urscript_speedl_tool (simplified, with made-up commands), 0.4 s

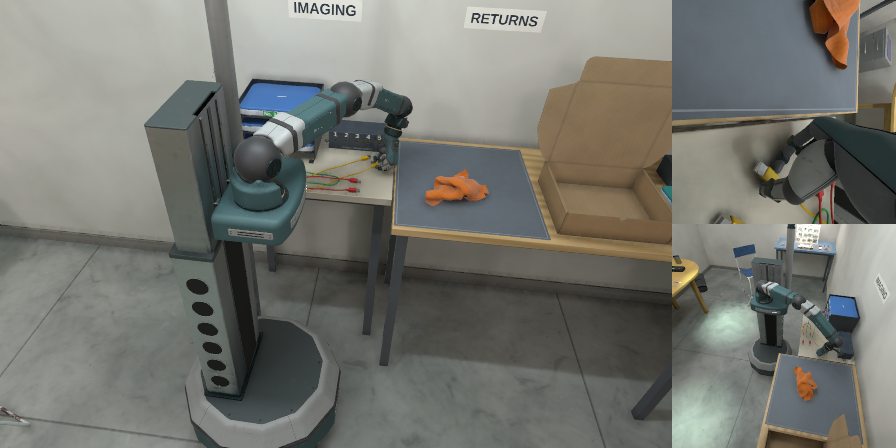R 168 933 1450, -57 79 21, 31 45 -84, 8, tips 19 18 126, 21 42 118, 6 40 64. Base. Camera 1740, 1 64 77, 100 -2 0

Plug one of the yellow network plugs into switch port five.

speedl(in_tool([-0.002, 0.001, -0.001, 0.03, 0.05, -0.09]), a=5)
rq_move(255)
set_thumb([0.005, -0.008, -0.001])
set_index([0.002, 0.000, -0.010])
set_middle([0.000, 0.000, 0.000])
set_base([0.000, 0.000, 0.000])
